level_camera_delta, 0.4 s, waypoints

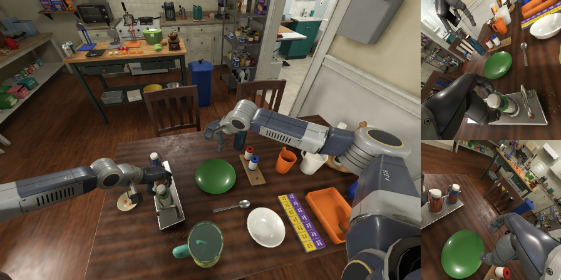R 16 489 459, 0 100 0, -58 0 81, 57, tips 15 11 124, 24 83 126, 6 83 125, -10 40 66, -22 39 60. L -196 594 318, -1 100 0, -73 -1 -69, 44, tips 15 -17 124, 23 -76 126, 6 -76 125, -10 -41 65, -21 -39 59. Base. Camera 778, 0 71 70, 100 0 0

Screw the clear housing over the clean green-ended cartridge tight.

R499499499t500500500i500501500m500500500r500500500l500500500 L501499500500443500499t500500500i499500500m499500500r500501500l501501500 B500500500
